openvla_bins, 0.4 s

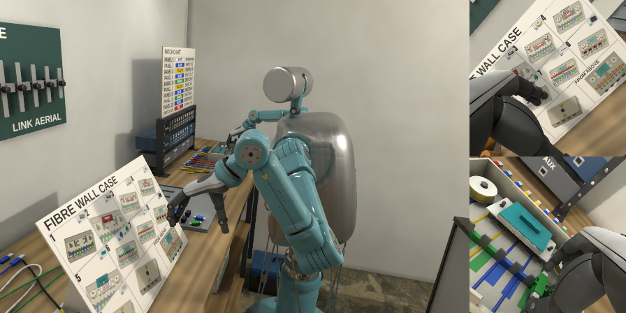R -3 -51 1944, -9 95 30, -98 -14 13, 29, tips 15 17 124, 15 77 125, 6 44 70. L -79 151 746, -8 95 30, 97 14 -18, 96, tips 15 12 123, 21 -106 124, 4 -106 125. Base. Camera 574, 8 -95 -30

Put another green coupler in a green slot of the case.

120 99 89 132 125 127 83 128 128 128 128 128 128 128 128 129 128 128 128 128 128 128 255 128 128 128 128 128 128 128 128 128 128 128 128
